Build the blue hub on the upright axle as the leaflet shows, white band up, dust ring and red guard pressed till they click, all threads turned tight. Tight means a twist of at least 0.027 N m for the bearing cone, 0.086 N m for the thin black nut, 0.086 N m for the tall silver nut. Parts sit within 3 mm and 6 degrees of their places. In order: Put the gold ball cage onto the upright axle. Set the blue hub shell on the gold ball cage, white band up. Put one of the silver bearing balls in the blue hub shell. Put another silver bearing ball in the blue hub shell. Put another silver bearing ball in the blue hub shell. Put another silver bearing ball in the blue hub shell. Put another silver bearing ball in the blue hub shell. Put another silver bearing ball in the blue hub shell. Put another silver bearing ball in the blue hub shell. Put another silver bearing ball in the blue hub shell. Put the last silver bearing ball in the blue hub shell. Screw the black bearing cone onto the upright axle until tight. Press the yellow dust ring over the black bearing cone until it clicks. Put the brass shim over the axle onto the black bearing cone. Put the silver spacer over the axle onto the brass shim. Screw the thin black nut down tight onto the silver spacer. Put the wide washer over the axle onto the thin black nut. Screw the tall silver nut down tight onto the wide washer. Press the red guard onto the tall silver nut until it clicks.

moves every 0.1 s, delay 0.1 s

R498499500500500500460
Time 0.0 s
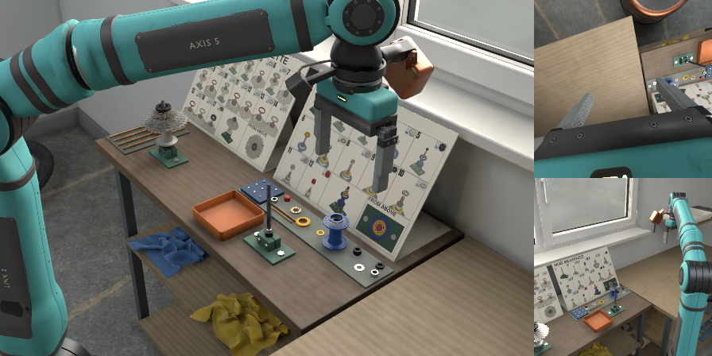C533 R526623436500600500443500582110

R497499508500499500460
R496500521500499500460
R494503539500495500460
R492507555500490500477
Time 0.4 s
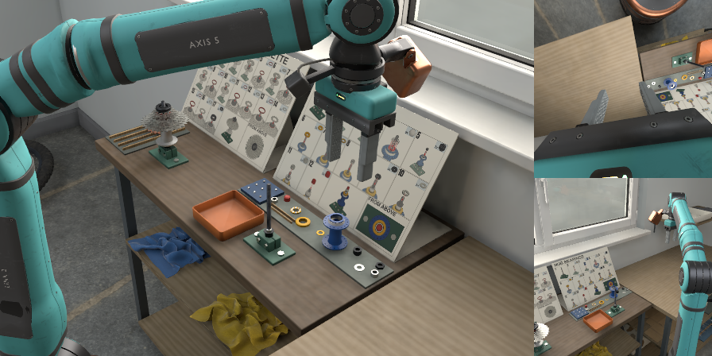C533 R526623439500600500442500582045

R491512566500483500500
R490516571500477500500
R490521572501470500500
R489524572501464500500
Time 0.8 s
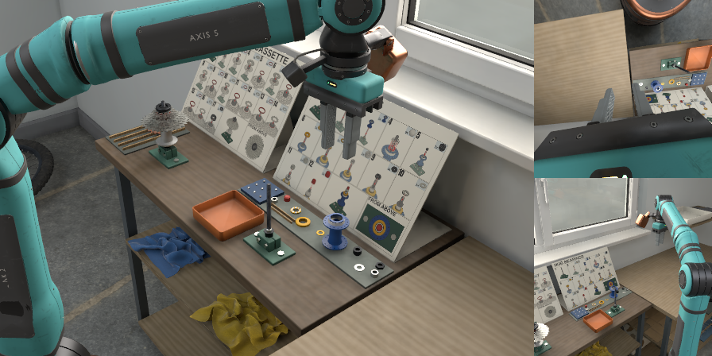C533 R524627458499600499430500571032

R490528571501459500500
R490531570501454500500
R490535568501450500500
R490537567501446500500
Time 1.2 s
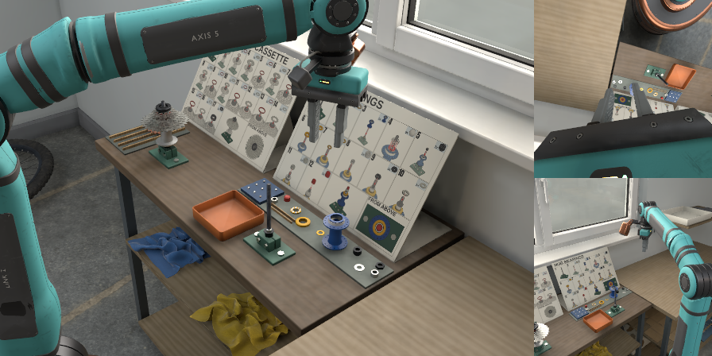C533 R521635479500600499407500536032

R491539565501444500500
R491541564501442500500
R491543562501441500500
R491545561501440500500
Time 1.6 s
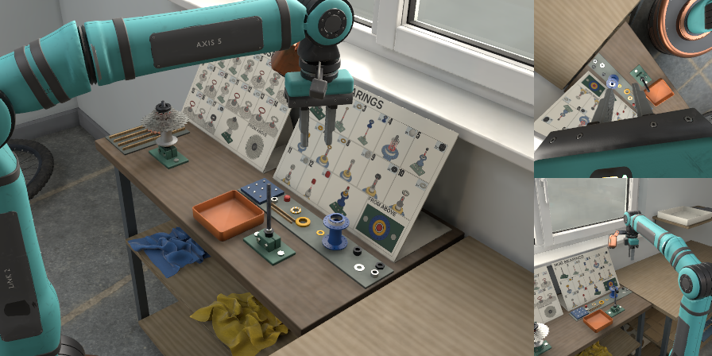C533 R519647498500600499402500479032

R492548560501441500500
R492549558501442501500
R493551557501444501500
R492552554500446501500
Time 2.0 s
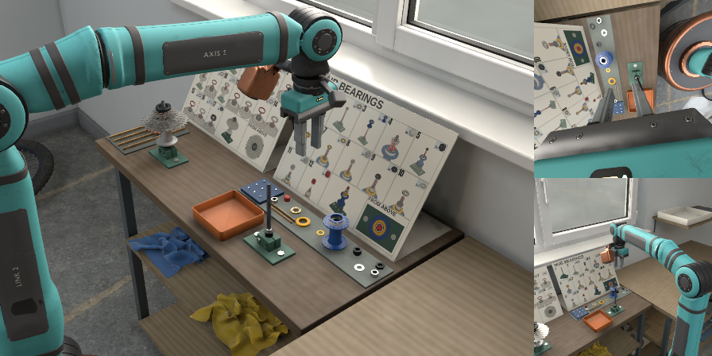C533 R517662516500600499432500427032

R492554552500449500500
R492557550500453500500
R493559547501458500500
R494561544501462500500
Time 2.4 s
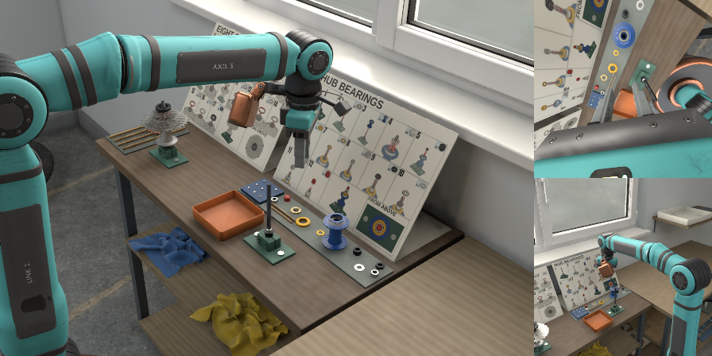C533 R515678532500600499479499402032

R495564539501469500500
R495565534501475500500
R495561525500482500500
R496553517500489500500
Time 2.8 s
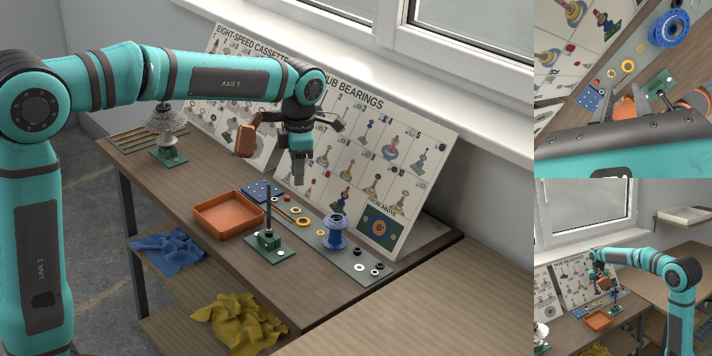C533 R514698544500600500511500401032

R498538509500494500500
R498522504
hold
hold
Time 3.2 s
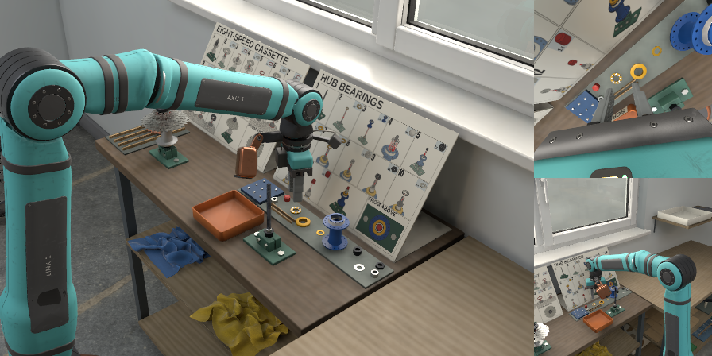C533 R514709547500600499519499402032

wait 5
R499498499
hold
hold
hold
R500500500
R501508503
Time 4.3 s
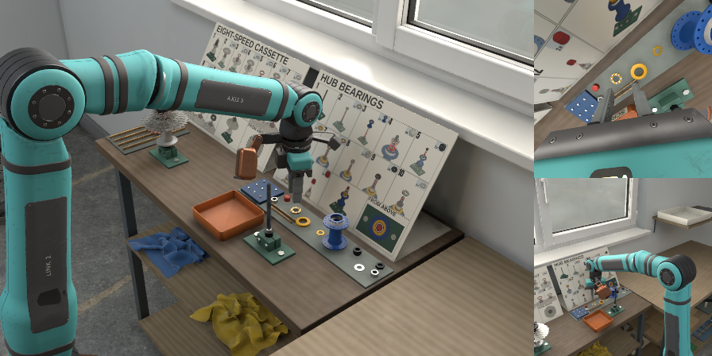C533 R513710547500600500519500402032

R502516506
R502524508
R502527508
R501524505
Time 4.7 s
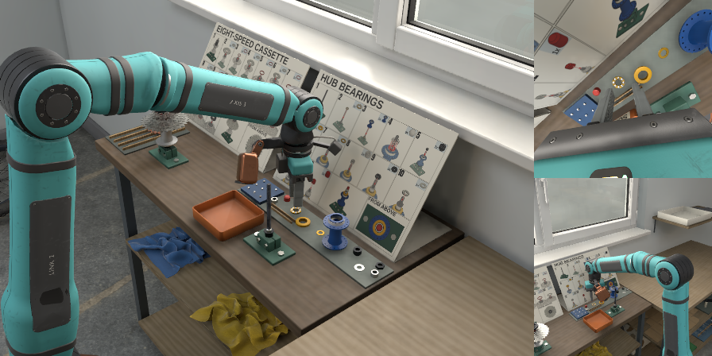C533 R514715549500600499519499402032

R500519503
R500512501
hold
hold
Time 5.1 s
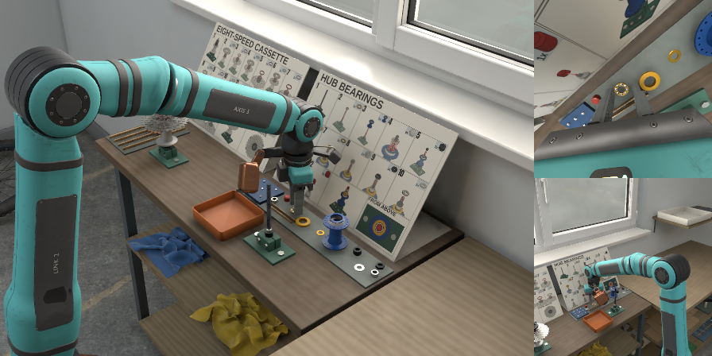C533 R515721550500600499519499402032

hold
hold
R499499499500500500489
hold
hold
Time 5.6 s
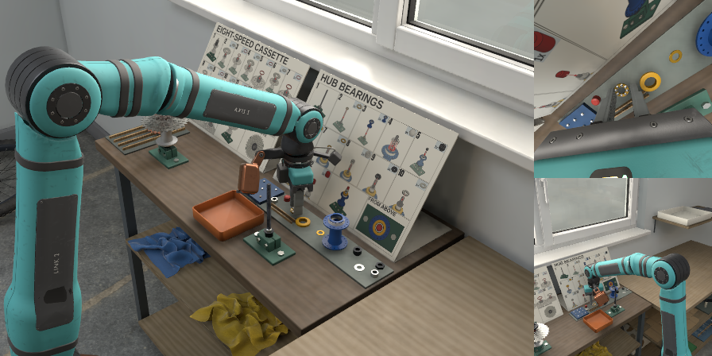C533 R515721550500600500519500402021

hold
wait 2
R500499500501500500511
hold
hold
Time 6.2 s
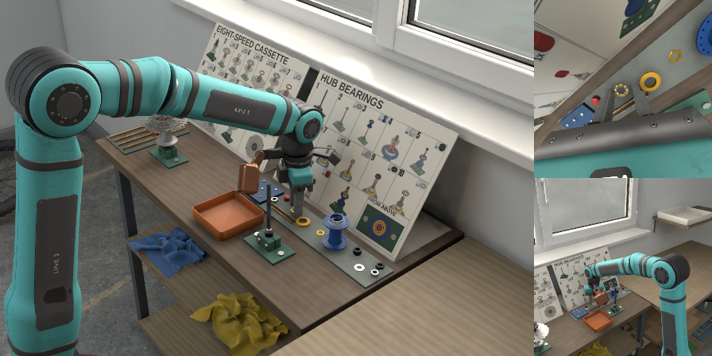C533 R515721550500600500519500402032

hold
R498499500
R496499501
R495500501
R496503501
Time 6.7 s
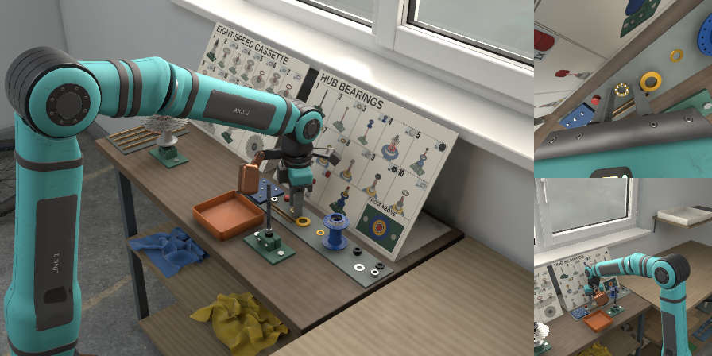C533 R514721550500600500519500402032

R498504500
R499505500
hold
hold
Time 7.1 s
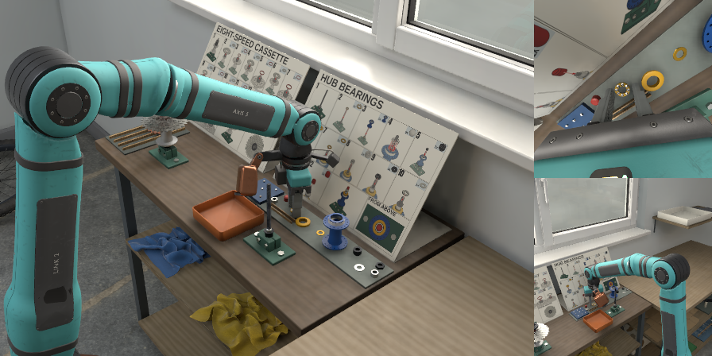C533 R514723551500600500519500402032

hold
R499500499500500500489
hold
hold
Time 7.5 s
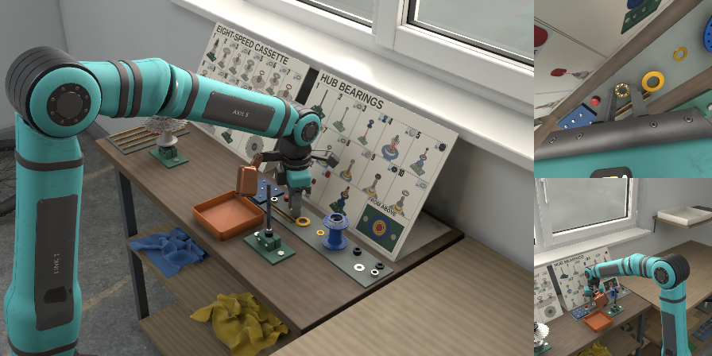C533 R514723551500600500519500402024

hold
R499500500500500500496
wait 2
R499487499500503500500
R499473498500508500500
R498454496500521500500
R496442493500534500500
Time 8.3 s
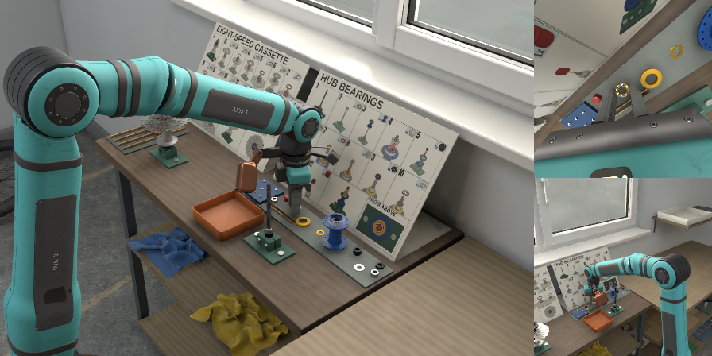C533 R513719551500600500515500401024

R495440490500546500500
R493441487500553500500
R492447484500556500500
R491452481500557500500
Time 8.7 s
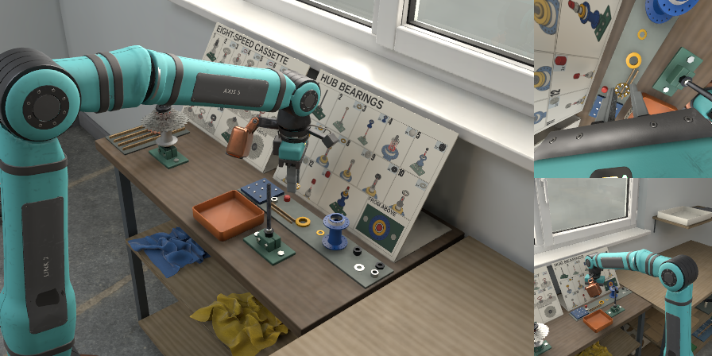C533 R512702548500600500470500405024

R489456477500558500500
R487459474500558500500
R484462469500559500500
R481465463500558500500
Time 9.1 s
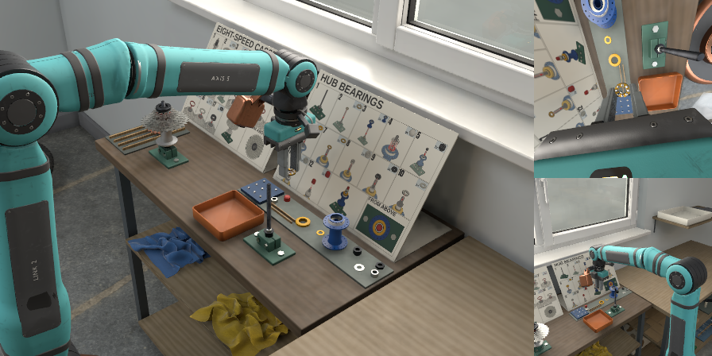C533 R509689541500600500421500439024

R477470455500555499500
R475476449500550499500
R476487451500538499500
R479496458500525500500
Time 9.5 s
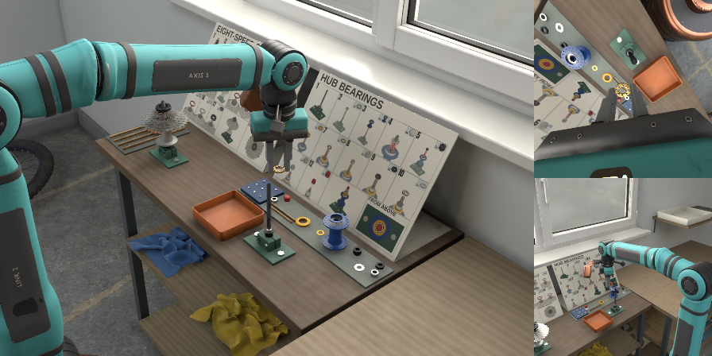C533 R502680528500600500400500491024

R486501472
hold
hold
hold
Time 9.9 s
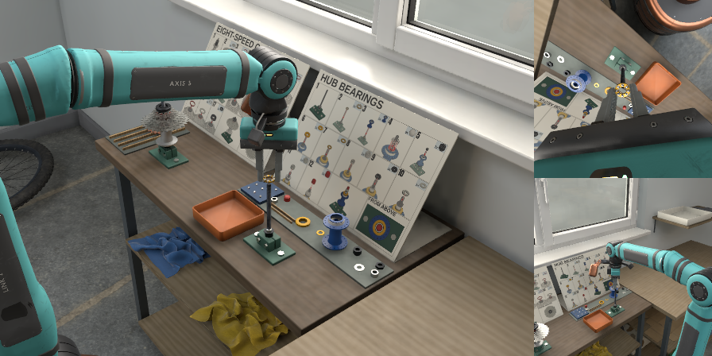C533 R498680520500600500400500507024

hold
R499503499
R499508500500501500500
R499512500499501500500
R499516500495501500500
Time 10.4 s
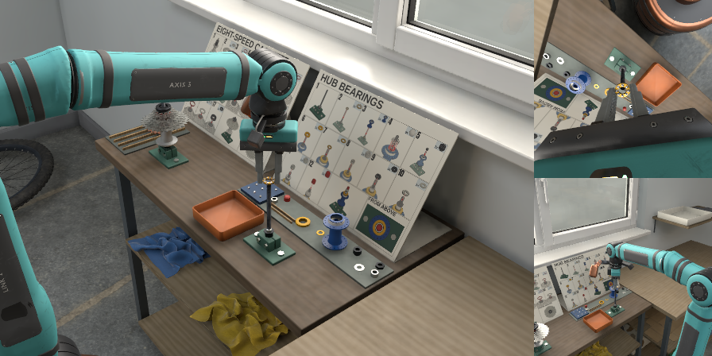C533 R498682520500600500400500507024

R499525500483500501500
R500536499471500502500
R500548500467500502500
R500554500471500502500
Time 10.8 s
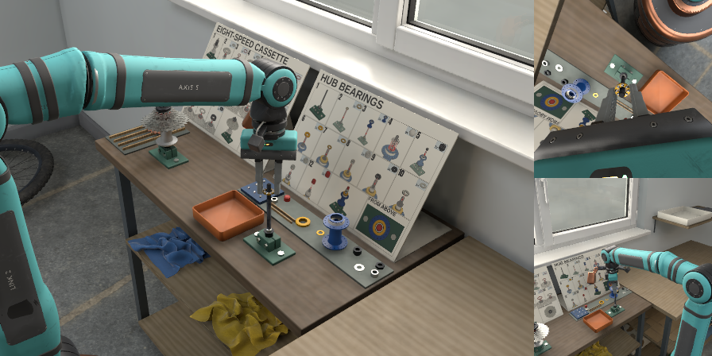C533 R498690520498599483400500508024

R499553500481500501500
R498549499
R499538499
R499528499
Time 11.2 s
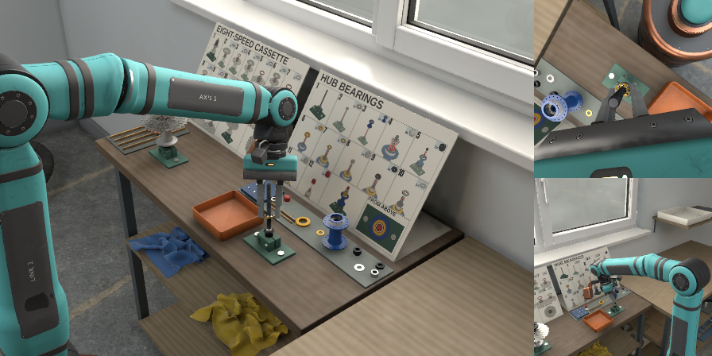C533 R498706520497593462400500508024

hold
R499507499
hold
hold
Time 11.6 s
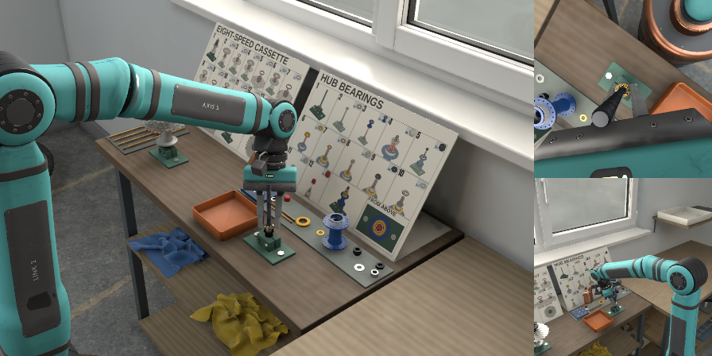C533 R498711520497593462400500508024

R499501499500500500510
hold
hold
R500498500
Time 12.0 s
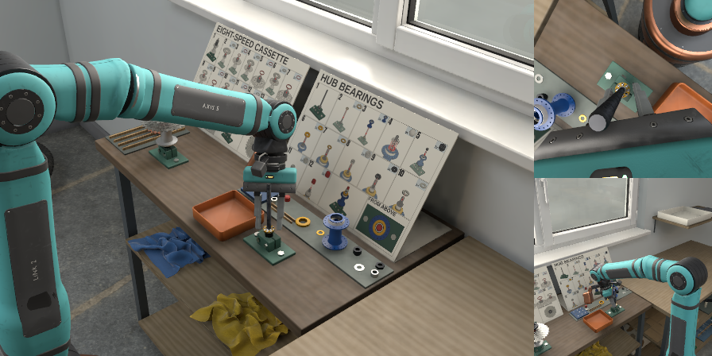C533 R498712520497593462400500508034

hold
hold
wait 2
R502491509500500500512
R508482517
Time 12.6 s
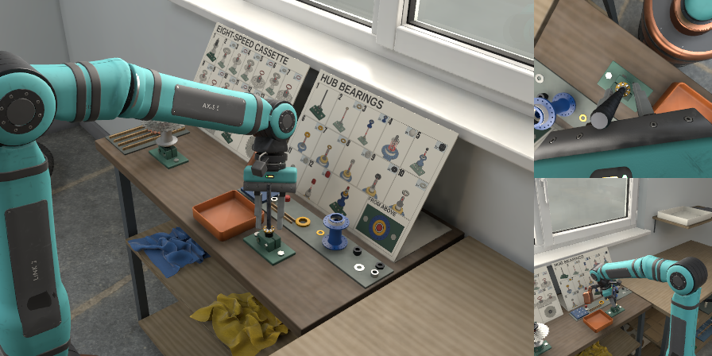C533 R498711520497593462400500508034

R522473521501500500500
R536469518503498500500
R552471509511494499500
R562475499519490499500
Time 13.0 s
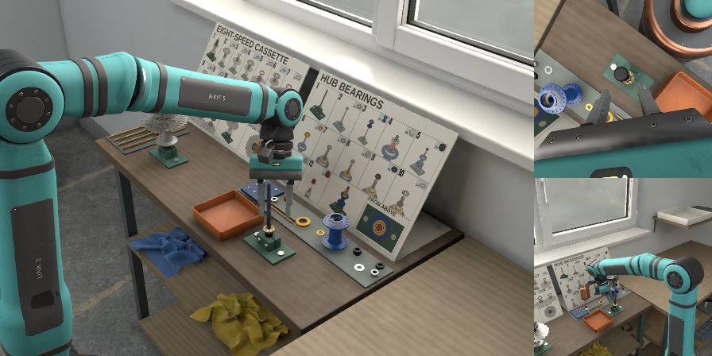C533 R503705525497593463400500507046

R567482489526486500500
R567488482529484501500
R559494479525486501500
R547499480518490500500
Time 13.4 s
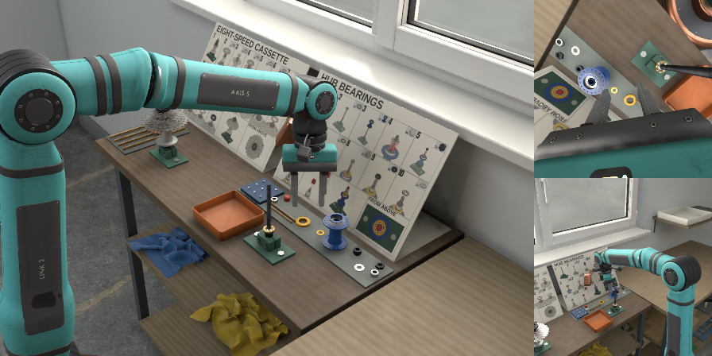C533 R522699524499599484400499496046

R530500486
hold
R506500497502499499500
R501499499
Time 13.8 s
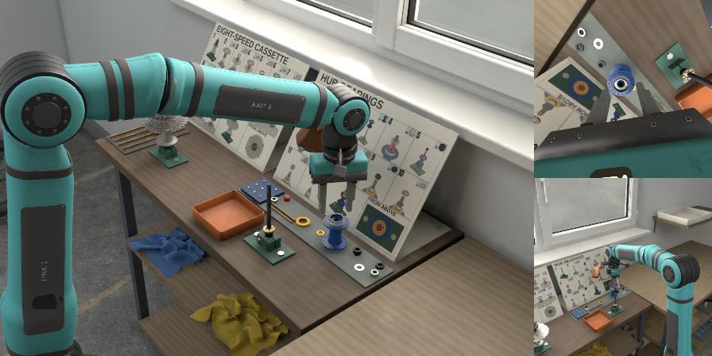C533 R534699519500600499401500487046

hold
hold
R499507500
R499514501
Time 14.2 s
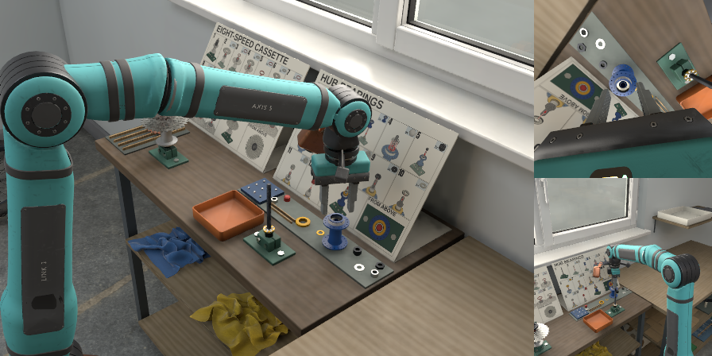C533 R534699518500600500401500486046

R499519501
R500517501
R499511500
hold
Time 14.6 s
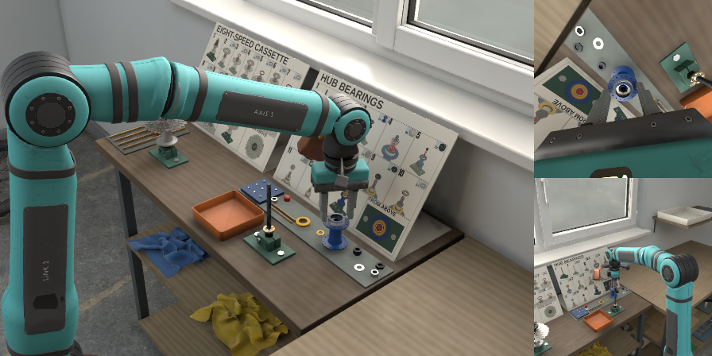C533 R534705519500600500401500486046

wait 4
R499499500
hold
hold
R499499500500500500460
R499499500500500500460
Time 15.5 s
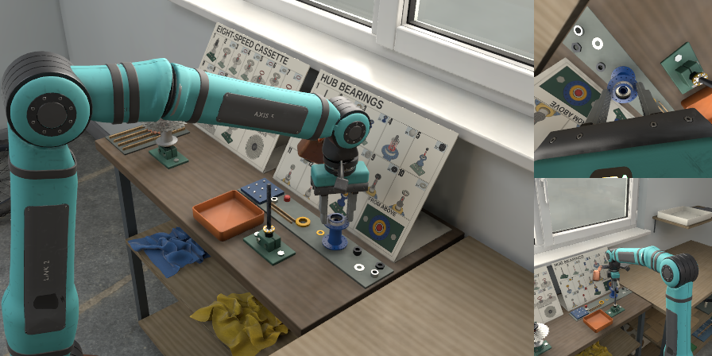C533 R534706519500600500401500486046

R499499500500500500460
R499499500500500500490
R499499500500500500490
R499499500500500500490
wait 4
R498487500
R497474500
R493455500
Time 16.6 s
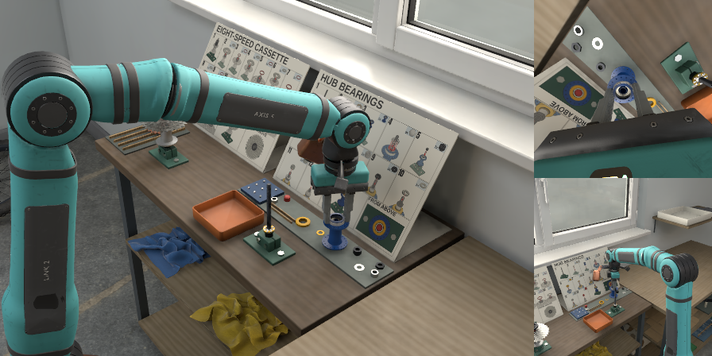C533 R534706519500600500401500487033

R488442500
R480435500
R473433500
R465435499
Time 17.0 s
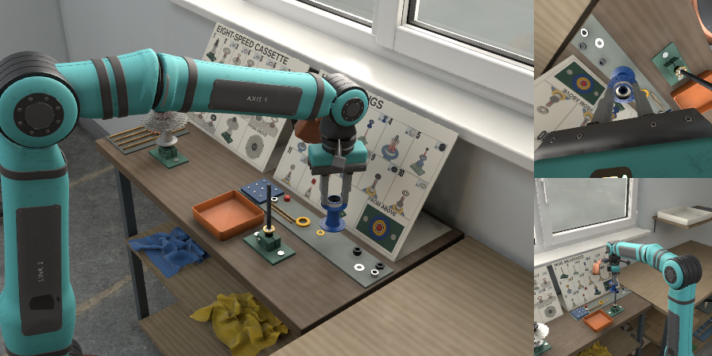C533 R532691519500600500401500486033

R459440499
R452445499
R447451500
R442459500
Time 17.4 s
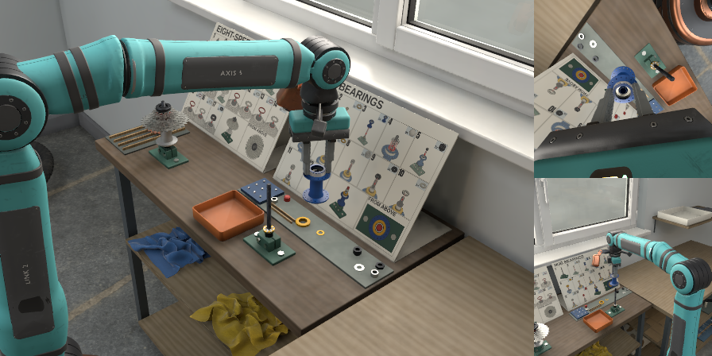C533 R521673519500600500401500487033

R441469499
R449483499
R461495499
R476501499
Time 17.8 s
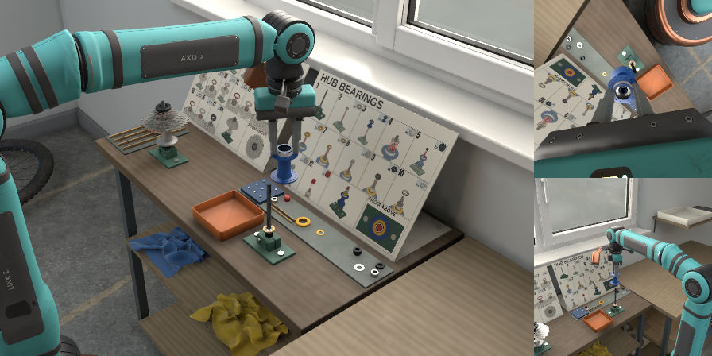C533 R504662519501600500401501486033

R487502500
hold
hold
hold
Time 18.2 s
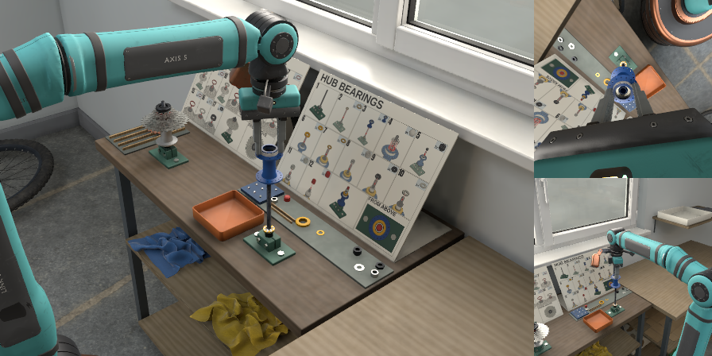C533 R498663519500600500401500487033

R499499499
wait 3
R499499499
hold
hold
R499503499
R499507499
R500510499
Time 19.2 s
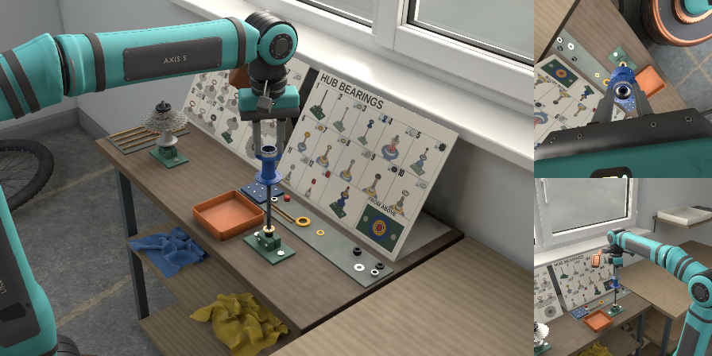C533 R498663519500600500401500486033

R500510500
R500510500
R499510500
hold
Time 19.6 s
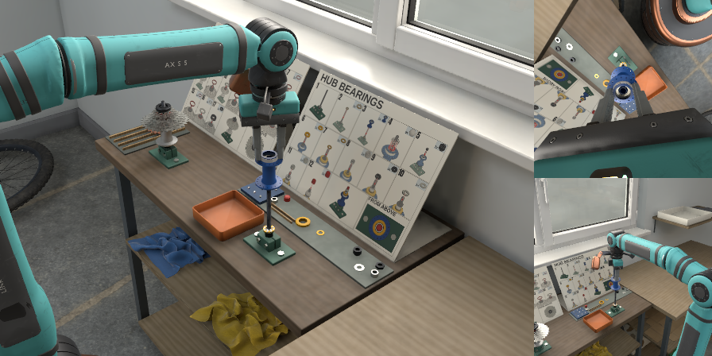C533 R498667519500600500401500487033

R499504499
hold
hold
hold
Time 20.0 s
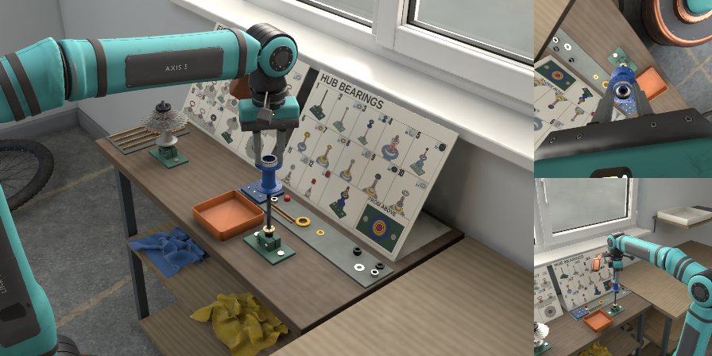C533 R498669519500600500401500486033

R499509500
R499520500
R499537500
R499550499
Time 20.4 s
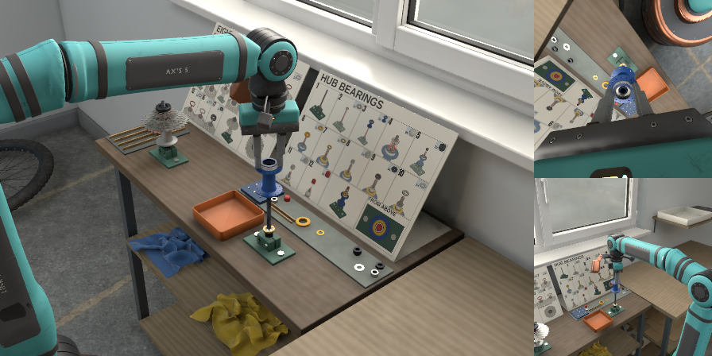C533 R498672519500600500401500487033

R499557499
R499557499
R499547499
R499534499
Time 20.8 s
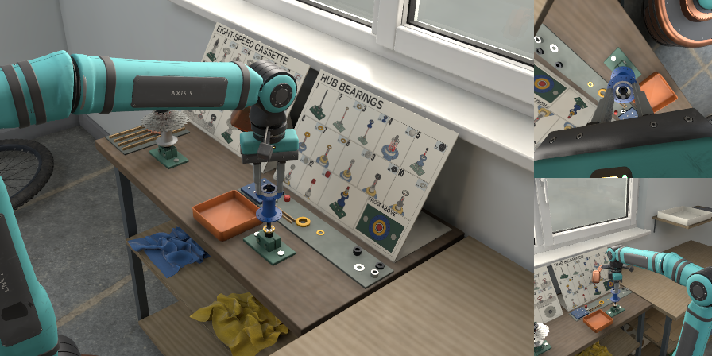C533 R498689519500600500401500487033

R499519500
R499509500
hold
hold
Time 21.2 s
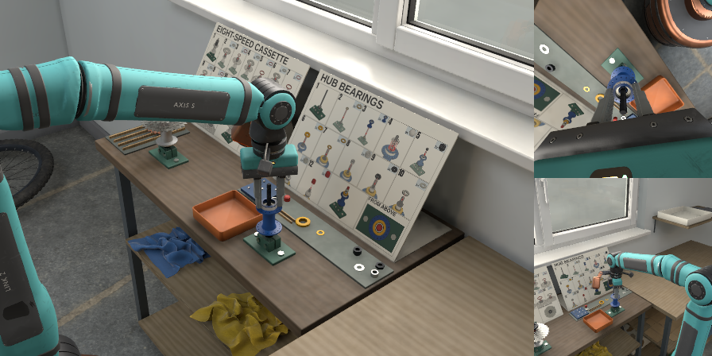C533 R498696519500600500401500486033

hold
R499500499500500500513
hold
hold
hold
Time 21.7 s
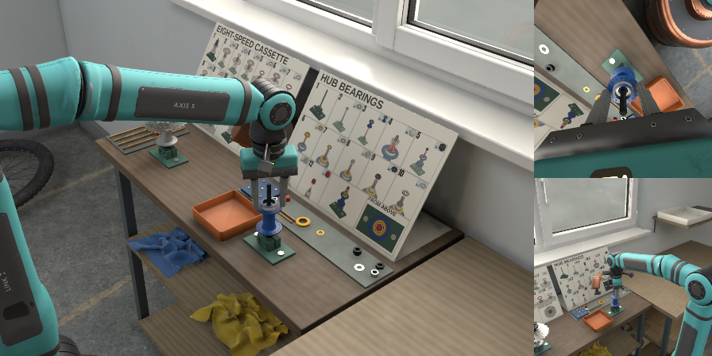C533 R498696519500600500401500486046

R499499500
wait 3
R497493507500499500500
R495489516500496500500
R490490534500489500500
R486495549500480500500
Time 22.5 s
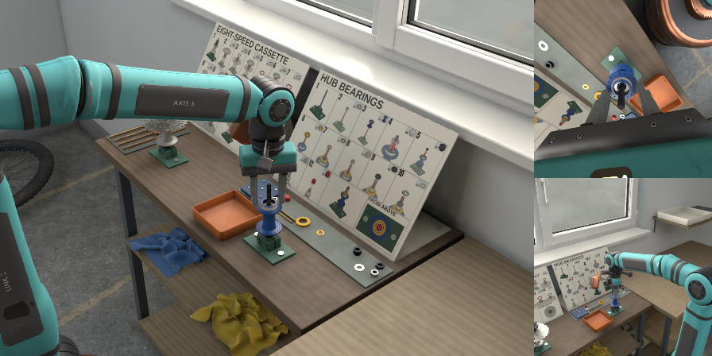C533 R497694521500600500401500485046

R483503561500469500500
R482510566500459500500
R481516568500451500500
R482520568500447500500
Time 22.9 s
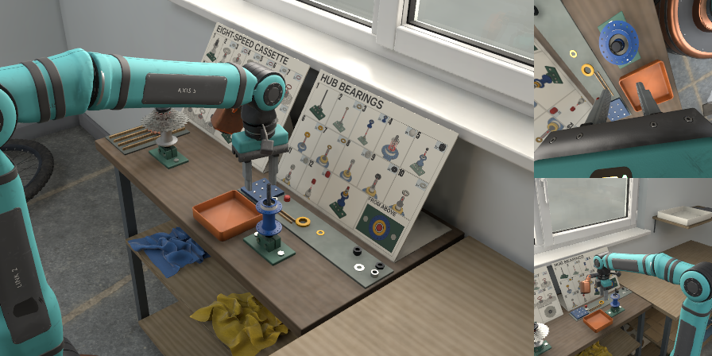C533 R493695539500600499411500455046

R481524566501446501500
R482528565501448501500
R483533561501454501500
R484537557501461500500
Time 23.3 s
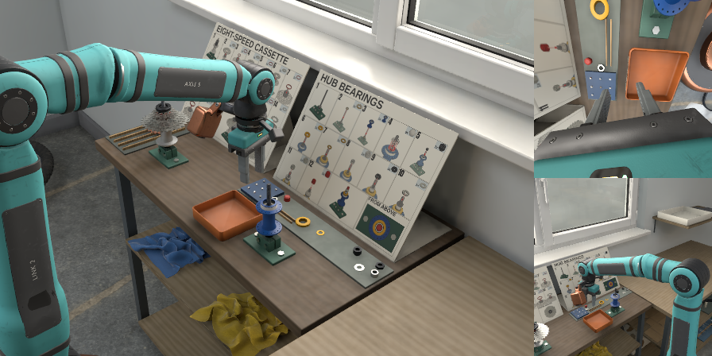C533 R488703559500600500447500415046

R487537544501473500500
R490534531500483500500
R494523517
R497513508
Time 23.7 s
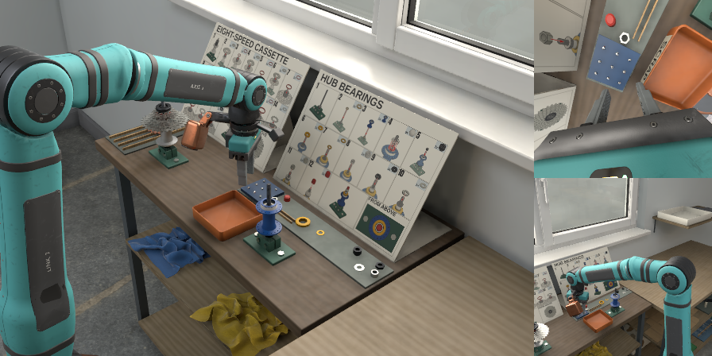C533 R485714572500600499474500404046

hold
hold
hold
hold
hold
